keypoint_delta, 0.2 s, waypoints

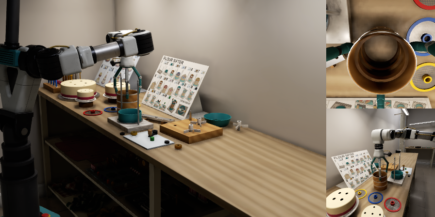R -182 565 2341, 0 100 0, -4 0 100, 105, tips 0 -57 199, 52 31 199, -51 30 199. Base. Camera 674, 0 26 96, 100 0 0

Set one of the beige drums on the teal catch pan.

R500470500500501515502501486t500518499i477486498m523486498
